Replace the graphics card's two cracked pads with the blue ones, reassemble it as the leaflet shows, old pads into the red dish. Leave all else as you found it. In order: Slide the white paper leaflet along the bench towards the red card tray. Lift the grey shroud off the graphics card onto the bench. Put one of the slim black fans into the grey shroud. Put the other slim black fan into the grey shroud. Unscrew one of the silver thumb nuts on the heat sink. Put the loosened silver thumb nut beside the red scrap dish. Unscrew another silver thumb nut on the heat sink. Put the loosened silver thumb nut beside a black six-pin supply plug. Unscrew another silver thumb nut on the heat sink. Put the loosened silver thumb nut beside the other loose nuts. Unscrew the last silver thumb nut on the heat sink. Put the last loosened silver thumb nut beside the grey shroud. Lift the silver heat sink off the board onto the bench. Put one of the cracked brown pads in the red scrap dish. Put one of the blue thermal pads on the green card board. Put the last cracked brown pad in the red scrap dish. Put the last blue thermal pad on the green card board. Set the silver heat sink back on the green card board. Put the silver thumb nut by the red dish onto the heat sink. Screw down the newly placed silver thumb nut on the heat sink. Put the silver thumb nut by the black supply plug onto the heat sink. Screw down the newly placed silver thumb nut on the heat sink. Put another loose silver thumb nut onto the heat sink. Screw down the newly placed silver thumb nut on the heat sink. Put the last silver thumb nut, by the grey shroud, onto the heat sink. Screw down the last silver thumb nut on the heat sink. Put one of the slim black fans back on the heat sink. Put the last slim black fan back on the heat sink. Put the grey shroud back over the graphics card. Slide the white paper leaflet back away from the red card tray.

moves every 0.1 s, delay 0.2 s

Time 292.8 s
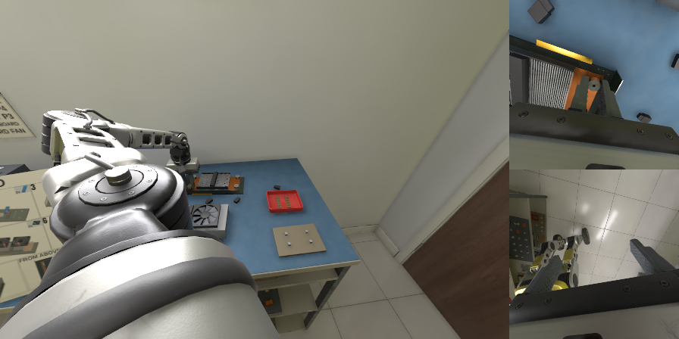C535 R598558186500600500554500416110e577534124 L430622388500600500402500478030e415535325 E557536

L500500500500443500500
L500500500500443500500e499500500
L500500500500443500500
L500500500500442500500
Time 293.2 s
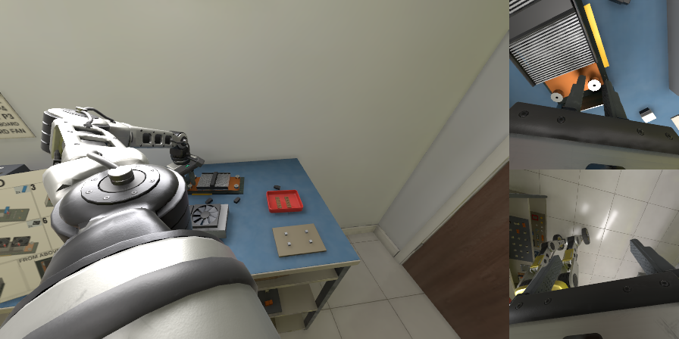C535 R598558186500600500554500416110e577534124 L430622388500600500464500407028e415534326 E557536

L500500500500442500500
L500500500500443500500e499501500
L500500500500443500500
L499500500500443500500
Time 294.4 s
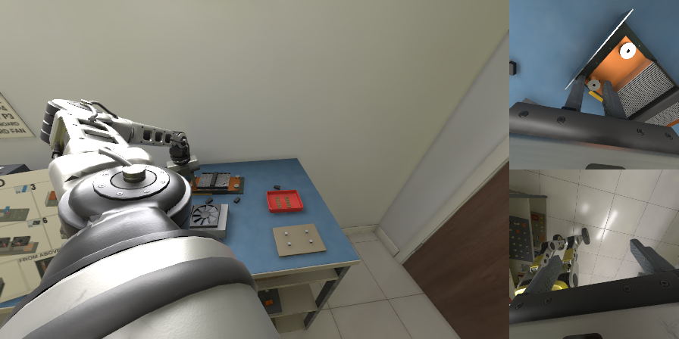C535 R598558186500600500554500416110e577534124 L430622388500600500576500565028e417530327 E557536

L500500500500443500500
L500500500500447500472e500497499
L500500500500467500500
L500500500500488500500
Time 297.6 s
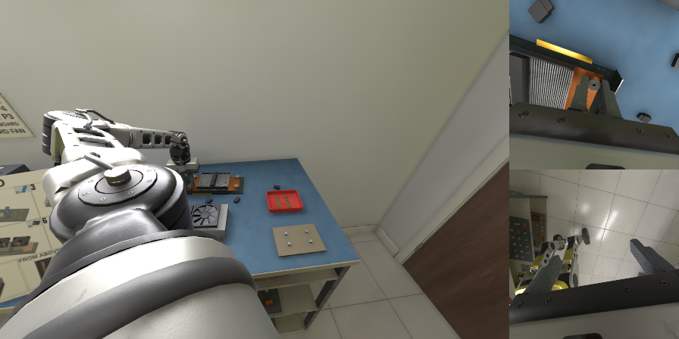C535 R598558186500600500554500416110e577534124 L430622388500600500400500492018e415536325 E557536

L500500500500500500515
L500500500500500500510
hold
hold
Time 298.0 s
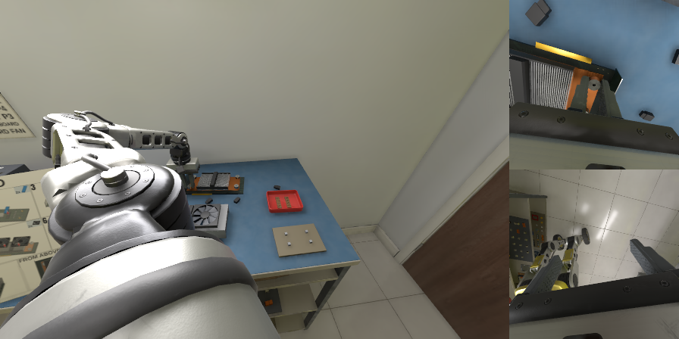C535 R598558186500600500554500416110e577534124 L430622388500600500400500493033e415536325 E557536

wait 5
L500501500
hold
hold
hold
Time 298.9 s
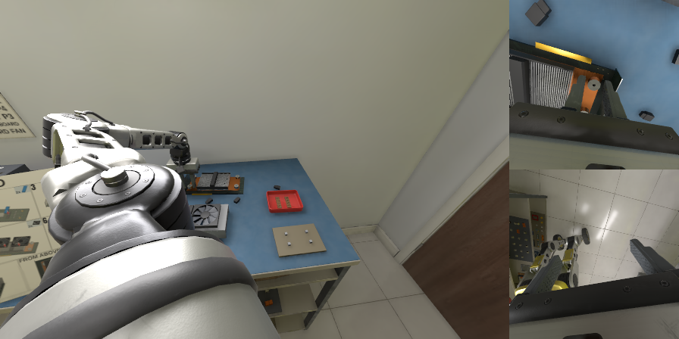C535 R598558186500600500554500416110e577534124 L430622388500600500400500493028e415536325 E557536

L500494500
L500489500
L500488499
L500488499500498500506
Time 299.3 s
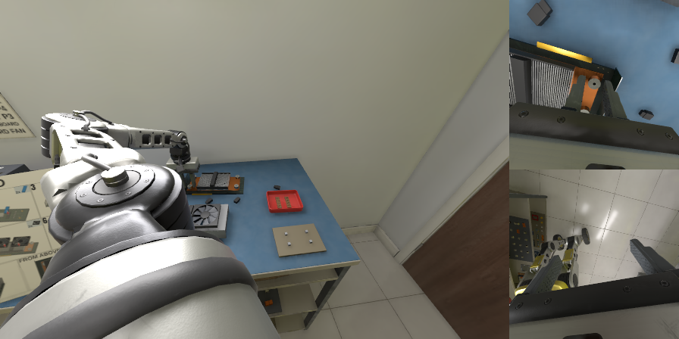C535 R598558186500600500554500416110e577534124 L430621388500600500400500493028e415536325 E557536

L499487493500489500500
L498486484500476500523
L497487469500463500500
L496489455500453500523e477488461
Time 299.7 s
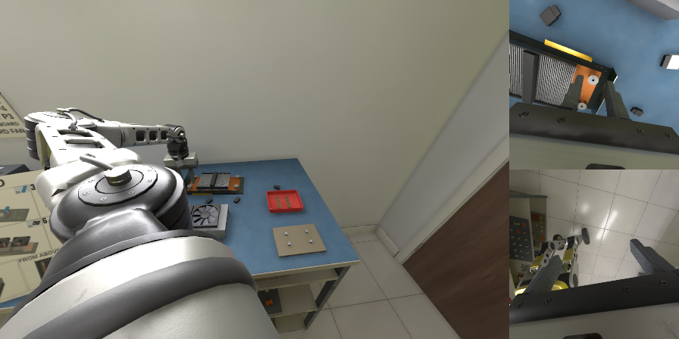C535 R598558186500600500554500416110e577534124 L430614385500600500403500474053e411533320 E557536

L496492446500448500500e477490455
L496495442499447499521e481487453
L495498443499449499500e485485452
L496499447500453500508
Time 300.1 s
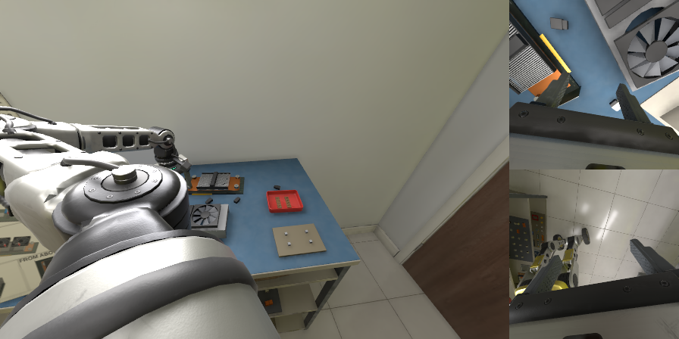C535 R598558186500600500554500416110e577534124 L428610362500600500448500415097e401528301 E557536

L498500459500465500500e497480471
L498500473499477499500e502475486
L499500487499488499500e503484497
hold
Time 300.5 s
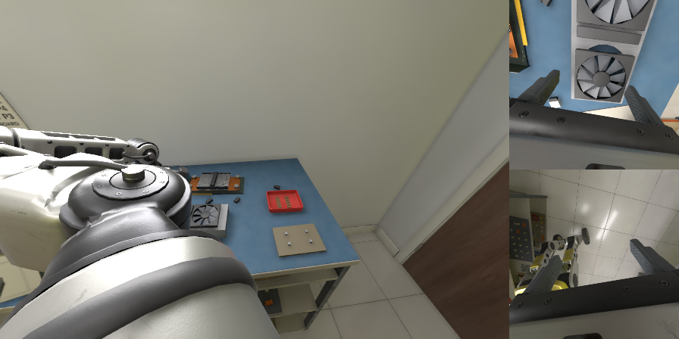C535 R598558186500600500554500416110e577534124 L426610344500600501500501400105e399519287 E557536

L500501500
hold
L500502501
L500508501e503496509
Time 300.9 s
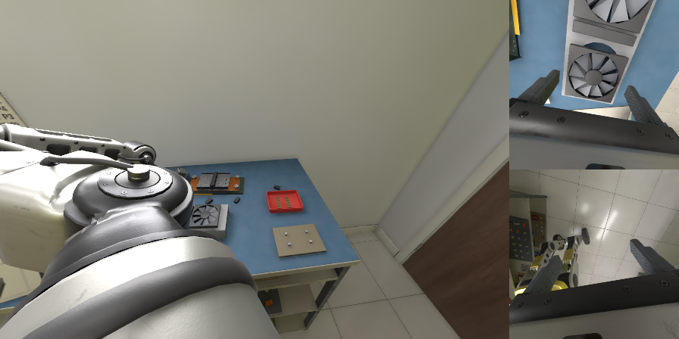C535 R598558186500600500554500416110e577534124 L426610343501600500503500400105e400518287 E557536

L500515501499500501500e505493517
L500513500
L500508500
L500503500
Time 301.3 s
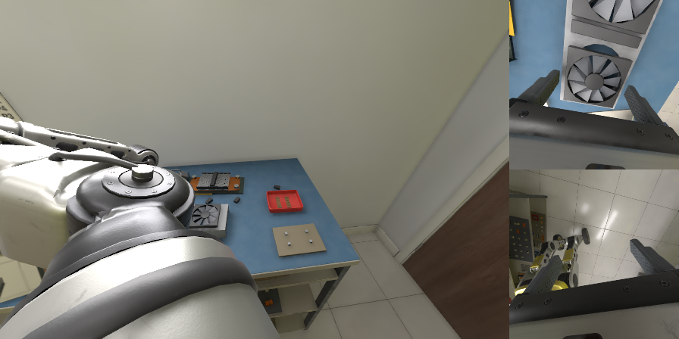C535 R598558186500600500554500416110e577534124 L426615343500600499503499400105e401516292 E557536

hold
hold
L500500500500501500460
L500500500500500500460
L500500500500500500460
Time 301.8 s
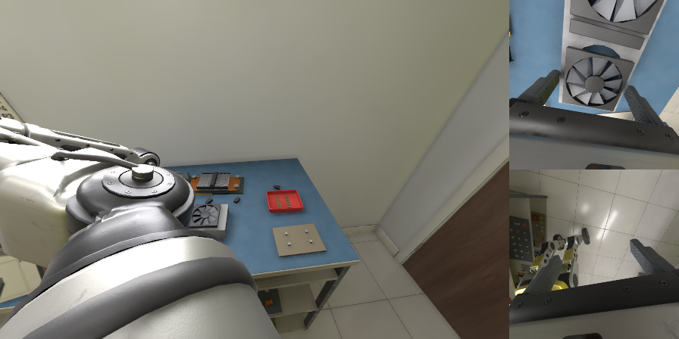C535 R598558186500600500554500416110e577534124 L426615343500600499503499400105e401516293 E557536

L500500500500500500490
L500500500500500500490
L500500500500500500490
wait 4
L500490501
L502481507
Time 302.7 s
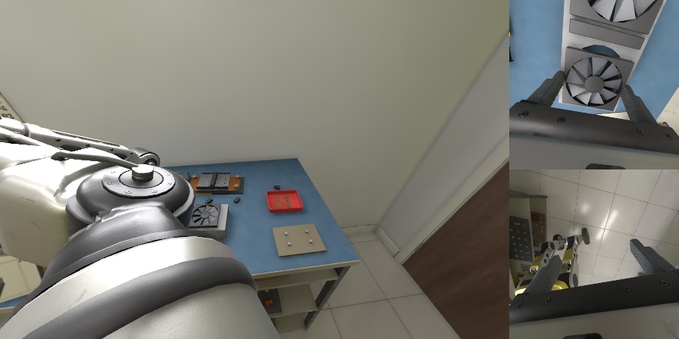C535 R598558186500600500554500416110e577534124 L426615343500600499503499400091e401516293 E557536

L507483526
L512490546500501500500
L515496556e510516542
L516499558501501500500e514519544
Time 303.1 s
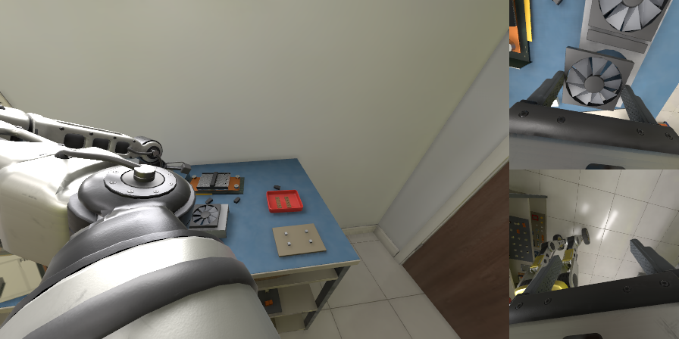C535 R598558186500600500554500416110e577534124 L429609355500600499502499400091e403516299 E557536

L517501559e519518544
L516502559e524518544
L516504557501501500500e528518542
L514506551e530520539
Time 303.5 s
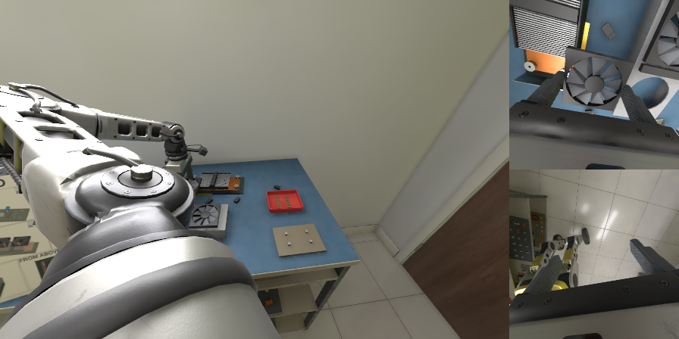C535 R598558186500600500554500416110e577534124 L436609377500600500501500400091e409523315 E557536

L509511534e523514525
L504514516
L500509505
L499503501
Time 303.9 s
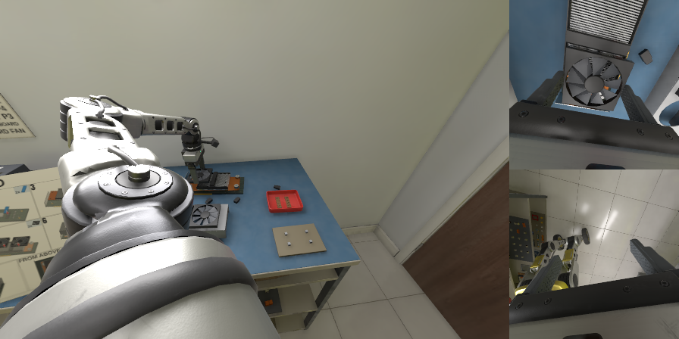C535 R598558186500600500554500416110e577534124 L441613396500600500500500400091e422531332 E557536

hold
hold
L499505500
L499510500500501500500
L500510500
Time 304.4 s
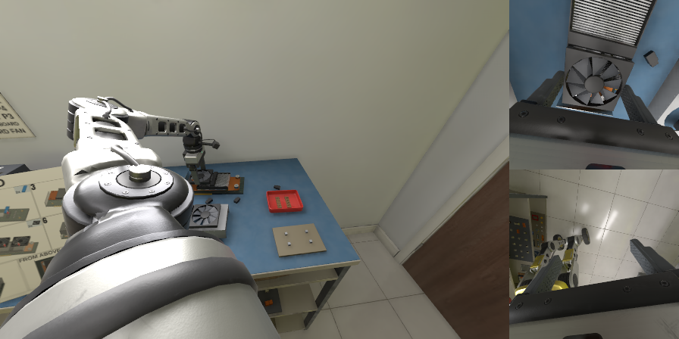C535 R598558186500600500554500416110e577534124 L441614396500600500500500400091e422531332 E557536

L500507500
L500503500
hold
hold
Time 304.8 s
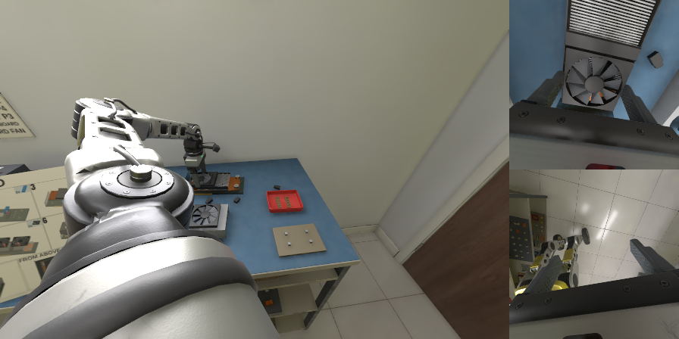C535 R598558186500600500554500416110e577534124 L441618396500600500499500400091e424532334 E557536

L500500500500500500500
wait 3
L500500500500500500515
hold
hold
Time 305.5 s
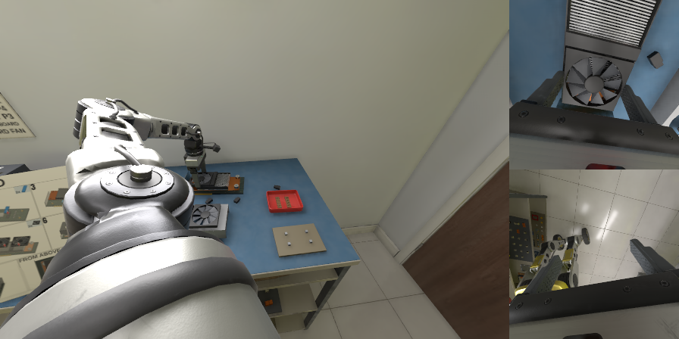C535 R598558186500600500554500416110e577534124 L441618396500600499499499400091e424532334 E557536

hold
L500499500
L500495500
L500491497501500500500
L502489491
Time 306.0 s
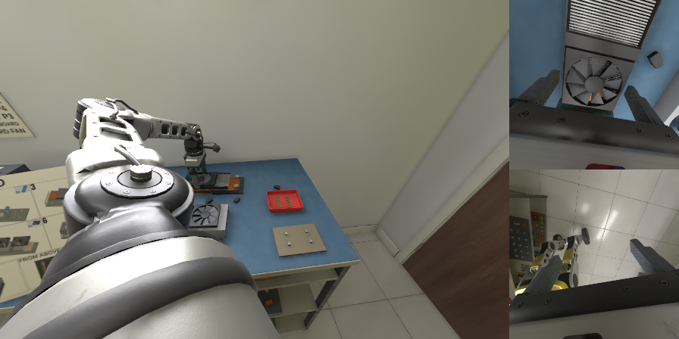C535 R598558186500600500554500416110e577534124 L441618396500600499499499400106e424532334 E557536

L506488481500499500500
L511490467
L515492455
L517494449500499500500e481486475
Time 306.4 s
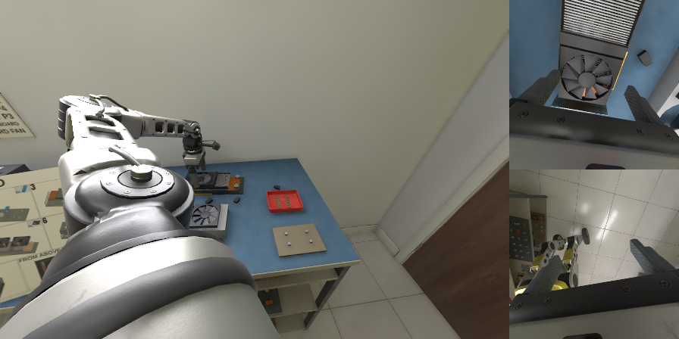C535 R598558186500600500554500416110e577534124 L443613390500600500500500400106e417528327 E557536

L517497447e483488475
L518499447499499499500e486489477
L517499448499499499500e490489480
L517499450e493488483
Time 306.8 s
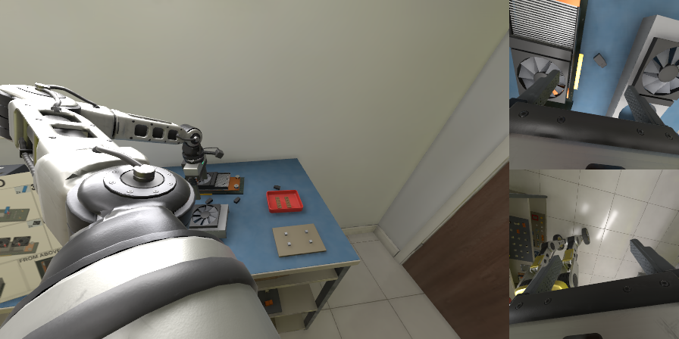C535 R598558186500600500554500416110e577534124 L449611371500600501501501400106e411523318 E557536

L515499456500499500500e495492487
L510500469
L506500482499499500500
L503500492
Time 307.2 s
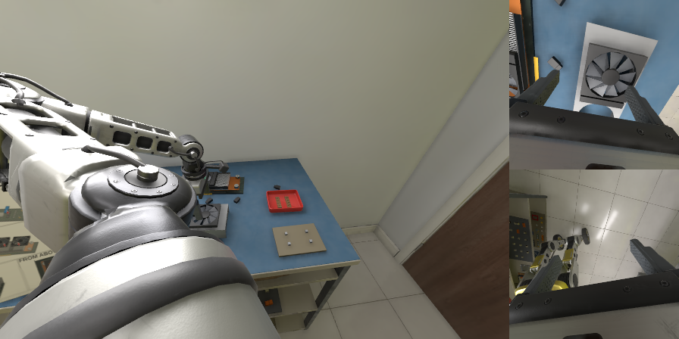C535 R598558186500600500554500416110e577534124 L456610349500600501502501400106e407518311 E557536

hold
hold
L499509501
L499516502
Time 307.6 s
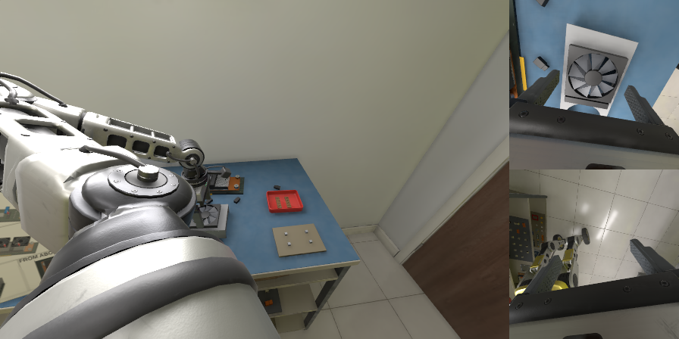C535 R598558186500600500554500416110e577534124 L458610344500600501503501400106e407518310 E557536

L499514501
L500507500
L500503500
hold
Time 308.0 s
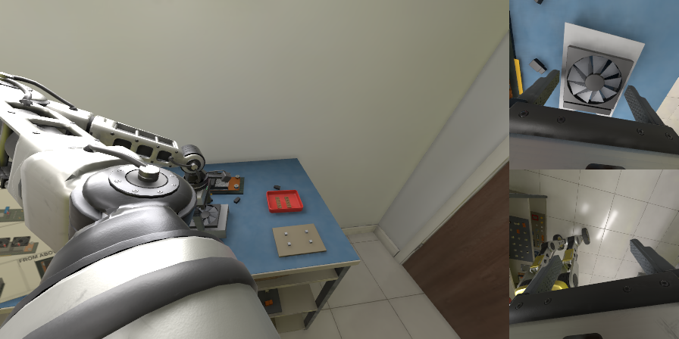C535 R598558186500600500554500416110e577534124 L458615344500600500503500400106e408519312 E557536

hold
L500500500499500499460
L500500500499500499460
L500500500500500500460
